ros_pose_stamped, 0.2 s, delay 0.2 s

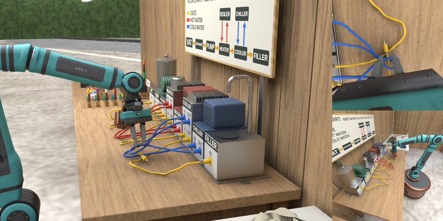R 514 -95 73, 5 -30 -95, -99 -16 0, 25. Base. Camera 180 -1419 536, 31 92 -24, 95 -32 -1
pose: {position: {x: 0.5142, y: -0.0950, z: 0.0733}, orientation: {x: 0.752, y: -0.641, z: 0.116, w: 0.100}}
gripper: {position: 0.0249}
base: {forward: 0.0000, left: 0.0000, turn_left: 0.000}

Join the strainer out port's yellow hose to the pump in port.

pose: {position: {x: 0.5158, y: -0.1012, z: 0.0633}, orientation: {x: 0.749, y: -0.645, z: 0.114, w: 0.101}}
base: {forward: -0.0002, left: -0.0001, turn_left: 0.000}
